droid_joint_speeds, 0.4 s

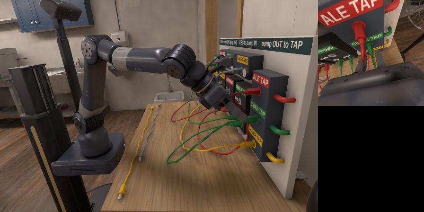R joints 33 36 57 29 50 -42, 660 -288 192, 71 -2 -70, -3 -100 -1, 26. Torso joints 352. Base. Camera 489 -757 404, -10 94 -34, 99 7 -10

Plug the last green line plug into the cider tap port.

[-0.03, -0.56, 0.38, -0.59, -0.08, 0.91, 0.72, 0.000, 0.000, 0.000, 0.000]
